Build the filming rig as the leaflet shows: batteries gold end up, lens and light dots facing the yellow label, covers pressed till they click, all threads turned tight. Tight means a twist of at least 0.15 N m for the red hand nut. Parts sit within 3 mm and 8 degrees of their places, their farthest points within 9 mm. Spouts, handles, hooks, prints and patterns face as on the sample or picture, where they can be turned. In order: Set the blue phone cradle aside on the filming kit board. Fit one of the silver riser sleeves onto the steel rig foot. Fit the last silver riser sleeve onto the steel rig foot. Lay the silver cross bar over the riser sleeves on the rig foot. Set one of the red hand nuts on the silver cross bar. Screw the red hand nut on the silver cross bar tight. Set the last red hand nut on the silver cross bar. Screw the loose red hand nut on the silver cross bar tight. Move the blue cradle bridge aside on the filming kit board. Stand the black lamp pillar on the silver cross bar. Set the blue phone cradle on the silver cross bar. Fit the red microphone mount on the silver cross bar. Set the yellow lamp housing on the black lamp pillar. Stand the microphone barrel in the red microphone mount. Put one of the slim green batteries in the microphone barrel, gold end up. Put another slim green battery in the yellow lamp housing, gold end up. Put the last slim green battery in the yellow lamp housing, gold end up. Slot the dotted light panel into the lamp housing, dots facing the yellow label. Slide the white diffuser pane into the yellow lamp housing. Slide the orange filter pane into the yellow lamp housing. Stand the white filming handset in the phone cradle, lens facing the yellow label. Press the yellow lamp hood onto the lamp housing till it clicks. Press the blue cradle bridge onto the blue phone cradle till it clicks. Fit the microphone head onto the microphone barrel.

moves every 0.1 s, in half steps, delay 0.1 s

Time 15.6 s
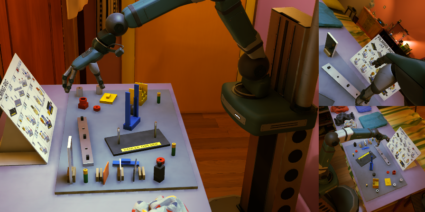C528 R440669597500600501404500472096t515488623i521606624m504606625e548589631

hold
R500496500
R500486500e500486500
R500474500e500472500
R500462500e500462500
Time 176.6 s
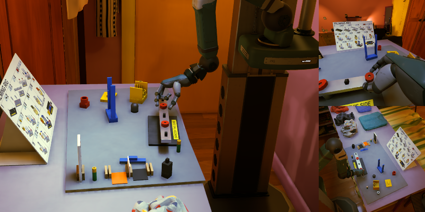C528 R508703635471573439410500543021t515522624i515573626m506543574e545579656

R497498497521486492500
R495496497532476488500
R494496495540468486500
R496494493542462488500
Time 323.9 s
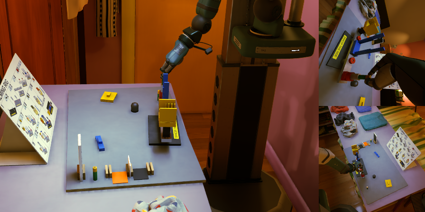C528 R507679651457587522451498413002t516534624i516557625m506545563e573552684

R500512500
R500512500
R500510500
R500510500
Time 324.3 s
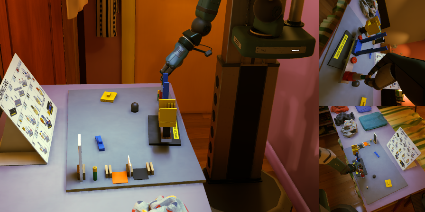C528 R507682651457587522451498413002t516534624i516557625m506545563e571553683

R500510500
R500510500
R500510500
R500510500
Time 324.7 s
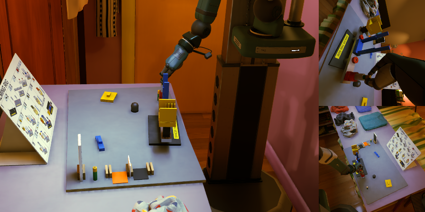C528 R507684651457587522451498413002t516534624i516557625m506545563e569554682

R500510500
R502510499
R502506499
R500502500
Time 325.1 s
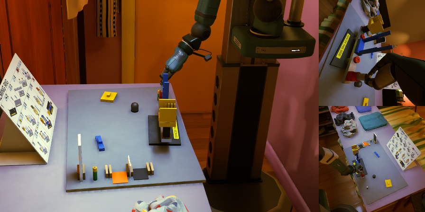C528 R507686651457587522451498413002t516534624i516557625m506545563e567556681

hold
hold
Rt501507498i501493498
Rt500502499i500498499
Rt500499500i500501500
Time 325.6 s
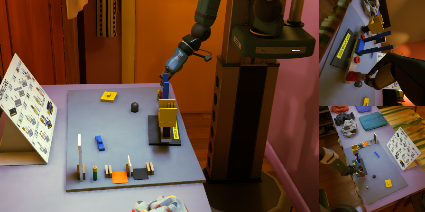C528 R507686651457587522451498413002t516534624i516558625m506545563e567556681

Rt500497500i500503500
Rt500495500i499505500
Rt500490500i499511500m500499505
Rt500494500i499509500m500499504
